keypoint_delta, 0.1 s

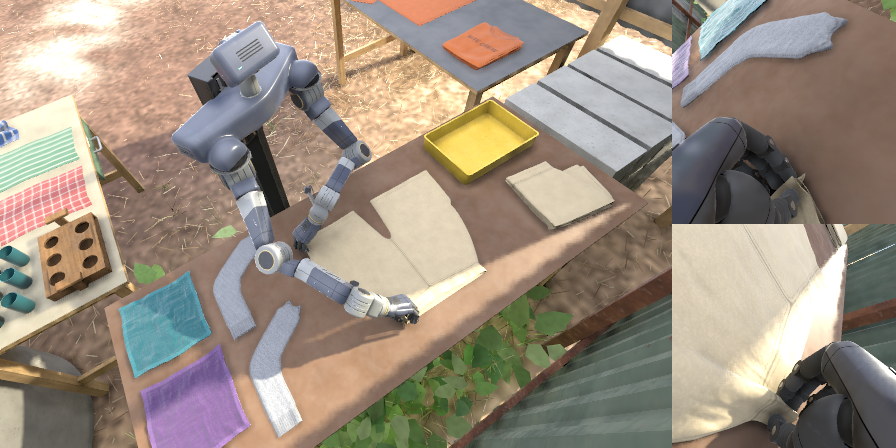R 115 1143 351, 24 92 -30, 84 -4 53, 6, tips 16 41 122, 21 60 123, 4 64 124, -13 62 122, -28 64 109. L -217 1146 656, 1 100 1, 85 -1 53, 5, tips 16 -42 121, 21 -61 124, 4 -65 124, -12 -63 122, -28 -64 109. Base. Camera 1959, -8 84 54, 100 9 0

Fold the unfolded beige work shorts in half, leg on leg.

R502504501503500502493500495t504528485i500485494m500491496r500498500l500498500 L502503501496500497505500503t504474486i499516494m500508497r500502500l500501500 B500500500
